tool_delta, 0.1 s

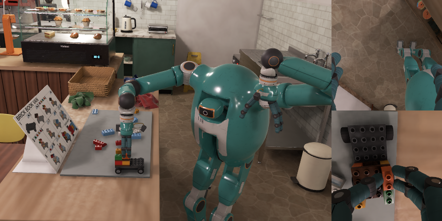R -136 706 1167, 1 99 -15, 7 -15 -99, 10, tips 0 -12 145, 12 15 146, -12 15 147. L 372 467 1037, 0 100 0, -72 0 69, 126, tips 0 75 145, 12 -74 147, -12 -74 147. Base. Camera 807, 2 39 92, 100 -5 0

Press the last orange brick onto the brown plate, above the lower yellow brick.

R500500502500500500490t500517492i500485495m500485495 L500500500 B500500500
